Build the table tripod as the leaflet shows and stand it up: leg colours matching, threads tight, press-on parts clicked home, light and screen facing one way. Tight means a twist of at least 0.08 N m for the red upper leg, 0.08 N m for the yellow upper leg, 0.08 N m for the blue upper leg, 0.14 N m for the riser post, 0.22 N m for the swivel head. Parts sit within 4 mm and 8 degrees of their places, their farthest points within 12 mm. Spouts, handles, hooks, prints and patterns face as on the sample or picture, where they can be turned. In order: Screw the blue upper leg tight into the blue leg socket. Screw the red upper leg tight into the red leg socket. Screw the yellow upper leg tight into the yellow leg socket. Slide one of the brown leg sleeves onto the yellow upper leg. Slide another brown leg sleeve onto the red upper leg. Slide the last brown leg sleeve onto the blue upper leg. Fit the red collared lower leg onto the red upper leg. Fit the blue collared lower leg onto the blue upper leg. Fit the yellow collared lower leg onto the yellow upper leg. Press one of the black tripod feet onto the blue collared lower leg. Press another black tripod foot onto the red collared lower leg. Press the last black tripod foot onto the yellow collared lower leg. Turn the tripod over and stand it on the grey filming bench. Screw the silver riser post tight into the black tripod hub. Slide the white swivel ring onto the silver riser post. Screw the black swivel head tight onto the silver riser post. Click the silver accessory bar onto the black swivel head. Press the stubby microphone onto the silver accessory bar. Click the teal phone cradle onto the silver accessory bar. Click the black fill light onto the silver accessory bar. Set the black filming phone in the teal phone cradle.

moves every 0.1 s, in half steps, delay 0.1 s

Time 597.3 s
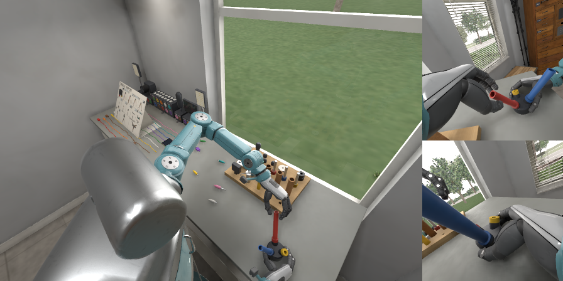C541 R551712325505536593600500495061t515508624i524583625m506584625e499675218 L551680346497589454412520544028t515475624i524432625m506432626e480628427

L501500498501446530500e513492498
L503500500501442530500
L504498501502438531500
L502500501503424539500
L503500500502408547500
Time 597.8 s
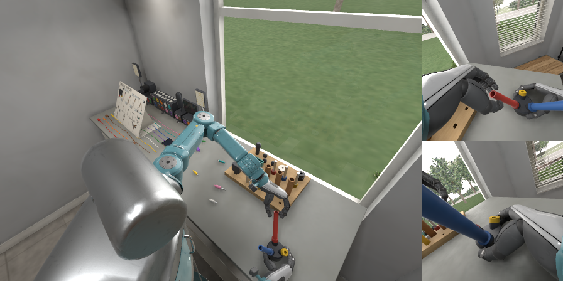C541 R551712325505536593600500495061t515508624i524583625m506584625e499675218 L552680346497588453401492492028t515475624i524432625m506432626e483627426

L503500500502402552500
L501500498502402552500t500496500i500504500m500504500e591494446
L501500498502402552500t500495500i500505500m500505500
L500500500504406551500t500495500i500506500m500506500
L498500499503424542500t500495500i500505500m500505500
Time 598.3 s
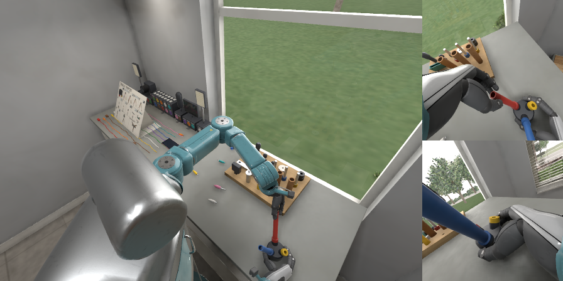C541 R551712325505536593600500495061t515508624i524583625m506584625e499675218 L552680347498588453456457421020t515471624i524436626m506436626e504627414

L498500499502448531500t500499500i500501500m500501500
L498502499501472517500t501490497i499506498m500506498
Lt500498500i500501500m500501500
Lt500495499i500503499m500503499
L500500500t501489497i499506499m500505498
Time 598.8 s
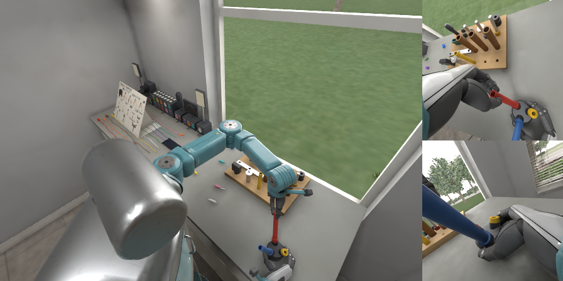C541 R551712325505536593600500495061t515508624i524583625m506584625e499675218 L552680346498588453493453412012t515467624i524440625m506440625e512627407

L500500500500506497500t502485495i499507498m500507497
L500500500498522487500t501488496i499506498m500506497
L500500500497544476500t501491497m500505498
L500500500497570463500t500493498i499504499m500504499e456498539
Rt502521498i499490499m500489498 L500500500498588453500t500494498m500503499
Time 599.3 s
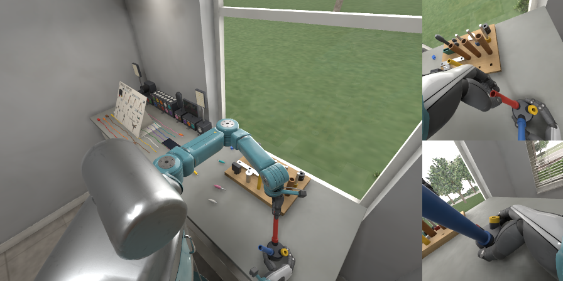C541 R551712325505536593600500495061t515508624i524583625m506584625e499675218 L552680346498588453467455417010t516466624i524441625m506441625e509628410

L497500500498596448500i499503499
L497502500496598446500t500495499m500502499
L498500499496598449500t500496499
L498500499498594451500i500503499
L499502502497578458500
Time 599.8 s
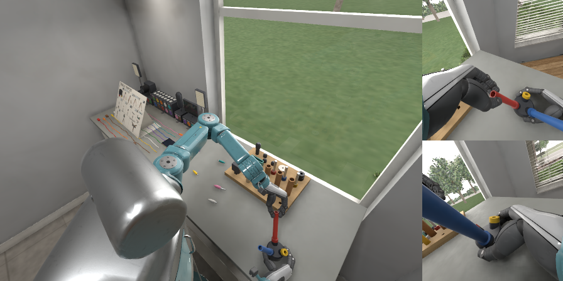C541 R551712325505536593600500495060t515508624i524583625m506584625e499675218 L552680346497588453402487482011t516467624i523441625m507441625e489628423

L497502500495564466500t500495499
L498500499496558470500
Rt502520499i499491500 L500500500498552472500
L500502500498546475500
L502502501500544476500t499496499
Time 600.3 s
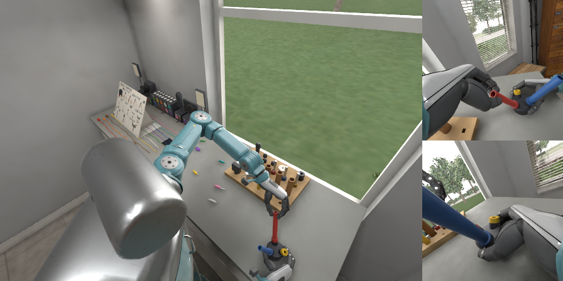C541 R551712325505536593600500495061t515508624i524583625m507584625e499675218 L551680346497588453407514534011t516467624i524441625m507441625e479627427

Rt502524497i499490499m500488498 L500500500500542476500i499502500
Rt502528496i499487499m500486498 L501500498500544476500t499497499m500501500
Rt502529496 L500502500499552473500
Rt502527497 L498500499498560469500t499498499i500502499e523532488
Rt502524497i499488499m499487498 L498500499496566465500t499499500m500501500
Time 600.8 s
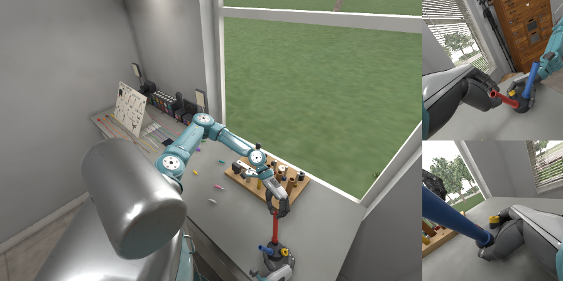C541 R551712325505536593600500495060t515508624i524583625m507584625e499675218 L552680347497589454439535571012t515467624i524440626m507440625e482630426

Rt502523498i499489499m499488498 L500502500496576459500
Rt502522498i499490499 L500500500496590452500t500497499
Rt502521498m500489498 L500502500498596448500
Rt502523498m500488498 L500502500499598446500e581522443
Ri499489499 L500502500500598448500m500502499
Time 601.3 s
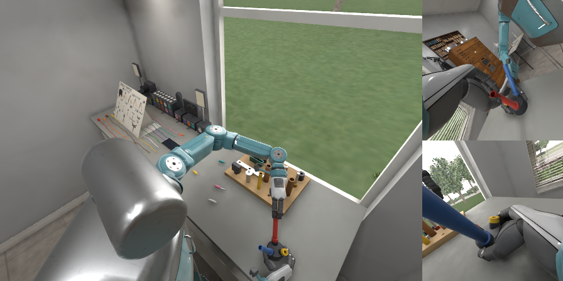C541 R551712325505536593600500495060t515508624i524583625m507584625e499675218 L552680347497588452523547585012t515467624i524441625m507440626e495641418

L501500498500598448500t500494499i499503500m500503499
L501502498500598448500t500493498i499503499m500503498e568488440
L502502501500598448500t500492498
L500500500500598448500t500495499i500502499m500502499
L501500498500596448500t500496499i500501500m500501500e534478466
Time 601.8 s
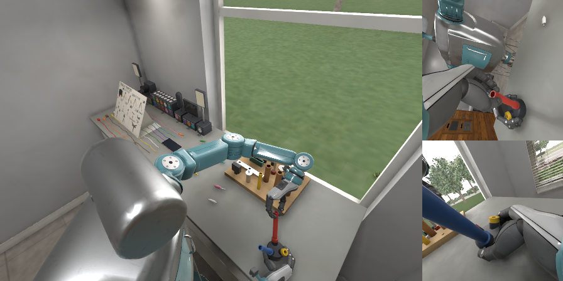C541 R551712325505536593600500495060t515508624i524583625m507584625e499675218 L552680347497588452591521534011t516467624i524441625m507441625e514641402

L503500500501580456500t500499500
L502500501502560467500t499500500i499500500m500499500
Rt502524497 L500500500501534480500t500501500i500499500e504484498
Lt500502500i500498500m500498500
Lt500502500i500497500m500497500
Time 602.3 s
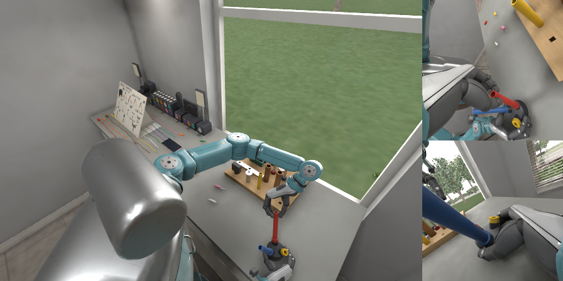C541 R551712325505536593600500495060t515508624i524583625m507584625e499675218 L552680346497588453595488472013t516468624i524440625m507440625e519636397

Lt499505500i500494500m500494500
Lt499505500i500493500m500493500
Rt501523498 Lm500495500
hold
L502500501500490506500
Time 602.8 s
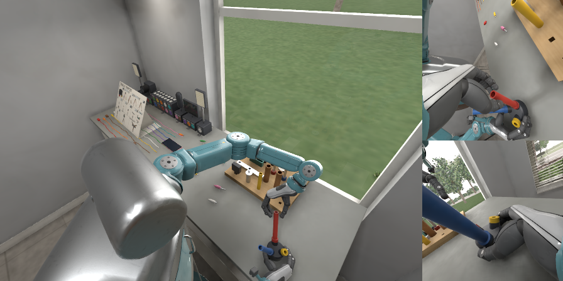C541 R551712325505536593600500495060t515508624i524583625m507584625e499675218 L552680347498589454595488472027t515474624i524432625m507432625e519636397

L502500501500472516500
L500502500501448527500
Rt502524497 L499502502503424539500
L497500500504408548500e471514533
L497500500501404551500
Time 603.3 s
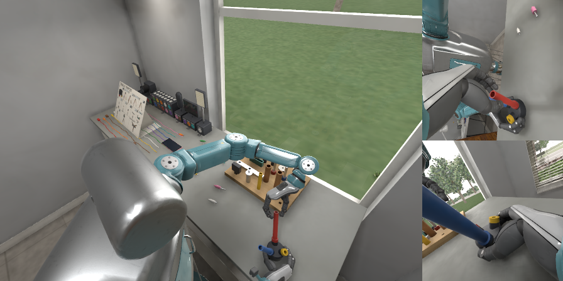C541 R551712325505536593600500495060t515508624i524583625m507584625e499675218 L552680347498589454599507508027t515474624i524432625m507432625e517638399

L499500502501404551500
L499500502501402551500e439502558
Rt501523498 L499500502502402552500
L497500500502402552500
L498500499502402549500
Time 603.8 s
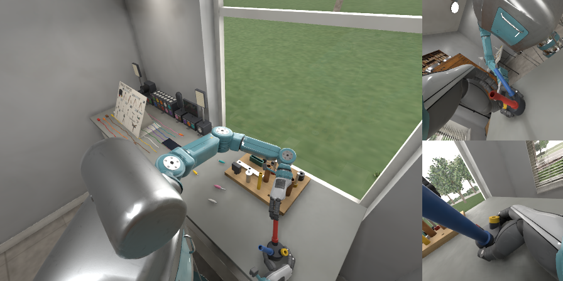C541 R551712325505536593600500495060t515508624i524583625m507584625e499675218 L552681347497589454533544583028t515474624i524432625m507432625e503640413

L498498499502404549500
L498498499502410547500
Rt502524497 L498500499501424538500e454462526
L498500499501436533500
L500500500501442530500
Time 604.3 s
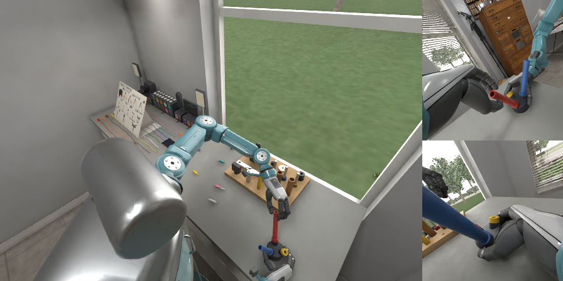C541 R551712325505536593600500495060t515508624i524583625m507584625e499675218 L551681347497589454451539578028t515474624i524432625m507432625e485632425

L498498499501448527500
L500498497500454524500
Rt501523498 L500498497500456524500
L500500500500456524500
L500500500502452525500
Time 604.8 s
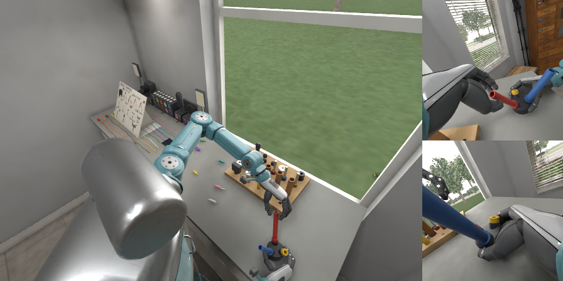C541 R551712325505536593600500495060t515508624i524583625m507584625e499675218 L551680346497589454412519543028t515474624i524432625m507432625e480628427

L503500500502446528500
L503498500501442530500
L503500500501434533500
Rt502524497 L503500500502420541500
L503498500502406549500t500495500i500505500m500504500e577500466
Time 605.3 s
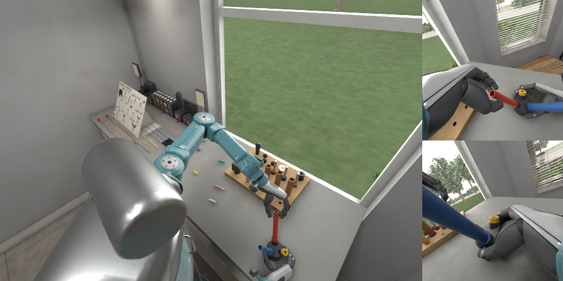C541 R551712325505536593600500495060t515508624i524583625m507584625e499675218 L552680346497588453401491490028t515474624i524432625m507432625e483628425

L503500500502402552500t500494500m500505500
L502500501504410548500i500506500m500505500
L500502500503428539500t500496500i500505500m500505500
Rt501523498 L498500499503452527500t501492498i499505499m500504499
L498500499501476514500t500499500i500502500m500501500
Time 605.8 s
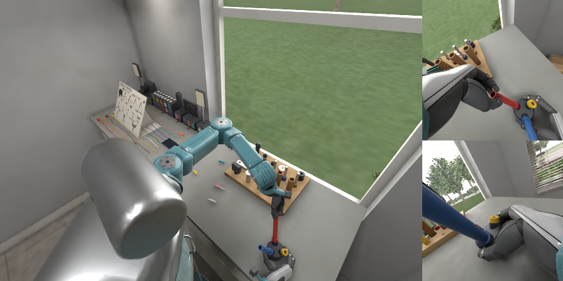C541 R551712325505536593600500495060t515508624i524583625m507584625e499675218 L552680346498588453446459426014t515468624i524439626m507438625e503629415

Lt500495499i500503499m500502499
Lt501490497i499506498m499505498
Lt502486495i499507497m499507497
Rt502524497 L500500500501508496500t502490497i499505498m500505498
L500500500499526486500i499506498m500505498
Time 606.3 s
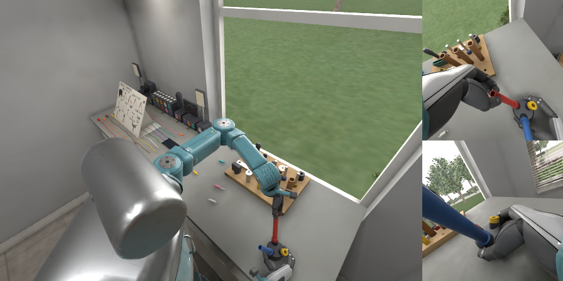C541 R551712325505536593600500495060t515508624i524583625m507584625e499675218 L552680346497588453453457423010t515465624i524441625m506440625e505629413

L500500500498548475500t501490497
L499500502497574461500
L499500502496590452500
Rt501522498i499490500m499488498 L497500500496596449500
L498500499496590452500t500491498i499505499m500504499
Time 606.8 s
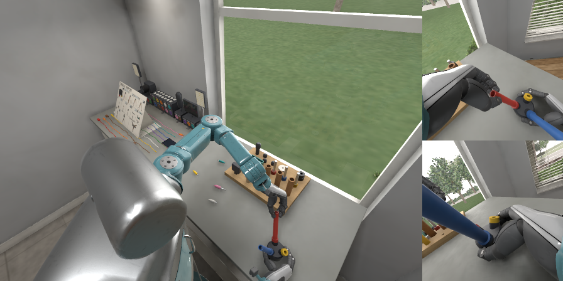C541 R551712325505536593600500495060t516508624i524583625m507584625e499675218 L552680346497588453412476460010t516465624i524441625m506440624e492629421

L499500502496576459500t500492498
Rt501524497i499489499 L499502502497564466500m500503499
Rt502525497m500487497 L500502500498558469500t498495498i499504499m500502499
Ri499488499 L500500500498552472500t496497499i499503499m500501500
Ri499489499 L500500500498546475500t495498499m501500500
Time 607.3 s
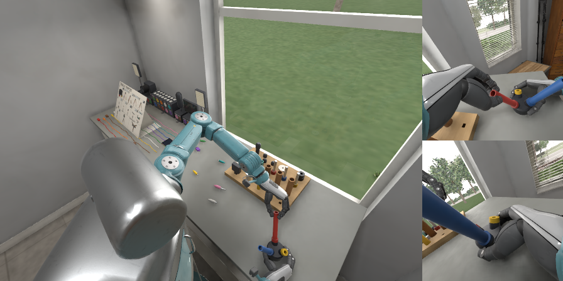C541 R551712325505536593600500495060t515508624i524583626m507584625e499675218 L551680346496588453406513532010t518465624i524440626m506441624e480628427

L500500500498544475500t497499499i500503499m501499500
L501502498500544476500
Rt501524497m499488498 L501502498499550473500
L498500499498556472500t499494499i499504499m500502500
L498498499498560469500t500489497i499506498m499504499e525534487
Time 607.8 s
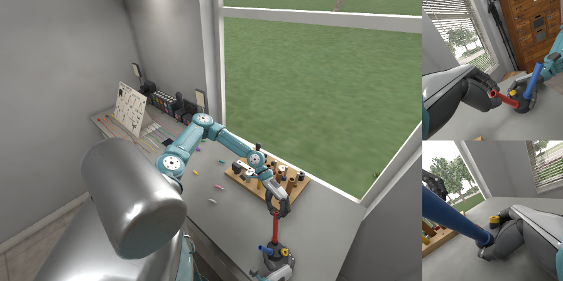C541 R551712325505536593600500495060t515508624i524583626m507584625e499675218 L552681347497589454433533567012t515467624i524440625m507440625e481630426

L500500500497568463500t501486496i498508497m499505498
L500502500498582456500t501489497i499507498
L500500500498592451500t500492498i499505499m500503499
L498500499498596448500t497494498i499505499m501501500e576530449
L498500499498598448500t496496498i499505498m501499500
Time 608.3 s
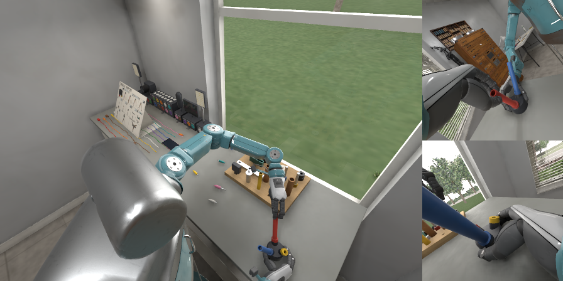C541 R551711325505536593600500495060t515508624i524583625m507584625e499675218 L552681347498588453509547588009t517465624i524439626m506443624e493640419

Rt502523498i499490499 L500502500499598449500t496497499i499505498m501497501
L500502500501588453500t498498499i500501499m500499500
L500500500500570463500t502499500i500498501m499502499e547492458
L500500500501546474500t502500500i500496501
Lt501501500i500496501m500501499
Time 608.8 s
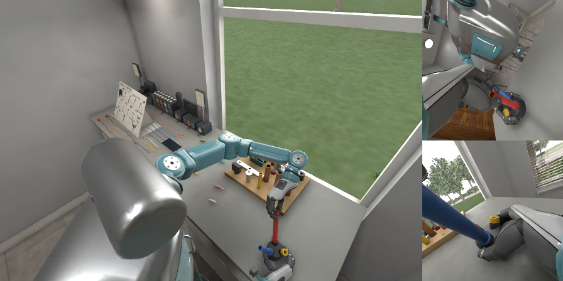C541 R551712325505536593600500495060t515508624i524583625m506584625e499675218 L552680347497588452581530550012t517467624i524440625m506440625e510643405

L500500500503506497500t500501500i500496501m500499500
Lt499502500i500496500m500498500
Lt498507500i500493500m500493500
Lt498508500i500495499
Lt498505500m500495501
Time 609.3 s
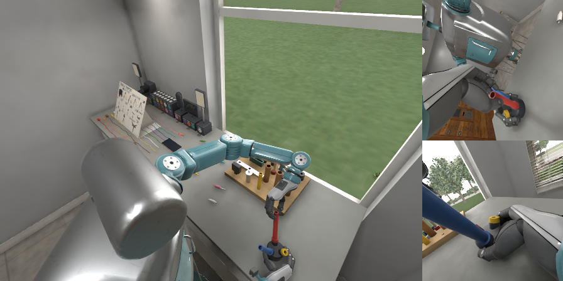C541 R551712325505536593600500495060t515508624i523583625m506584625e499675218 L552681347497588453585527546023t517472624i524433626m506436625e512642404

Lt499501500i500500499
Lt499505500i500495500m500493500
L502500501t499507500i500492500m500491500
hold
Lt500504500
Li500499500
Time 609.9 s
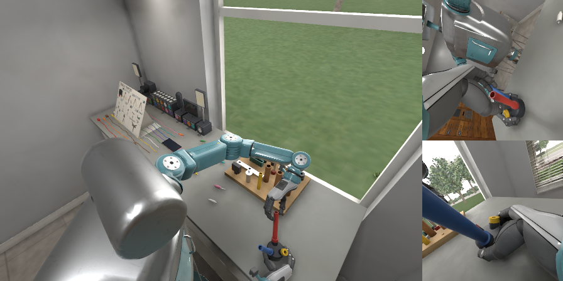C541 R551712325505536593600500495060t515508624i523583625m506584625e499675218 L552681347497589454585527546041t515481624i524424625m506425625e512642403

L500498500
L499492504
L499482510
L499472520504502493500
L492464530510504485500
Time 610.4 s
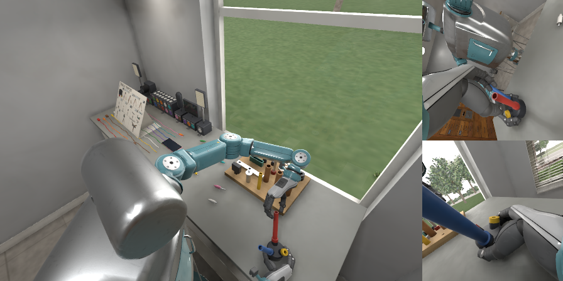C541 R551712325505536593600500495060t515508624i523583625m506584625e499675218 L552678348498589454585526546044t515483624i524423625m506424625e512642404

L483460541519508472500
L472462547529514457500
L462466544538520443500
L457474534546526434500
L466482515552532431500
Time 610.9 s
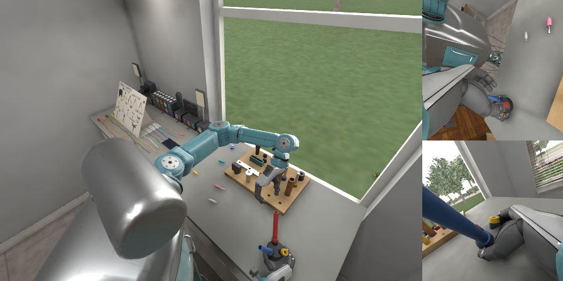C541 R551712325505536593600500495060t515508624i523583625m506584625e499675218 L546668360529593476591480536044t515483624i524423625m506424625e502633415

Rt501524497i500490499 L484488497556536432500
L516498485559536437500e531490479
L545508478561536439500
L572514478562536437500
Rt501522498m499489498 L587516482560534436500
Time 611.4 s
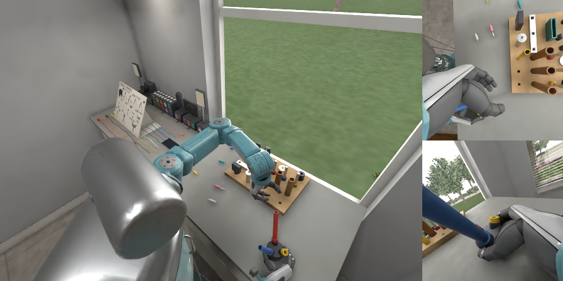C541 R551712325505536593600500495060t515508624i524583625m506584625e499675218 L549666360573568501568428486044t515483624i524423625m506424625e503629415

Rt501521498i499491499 L581514483559536435500
L565510480555542434500
L536502473550548432500
L510494467546550434500
L486486464541546440500
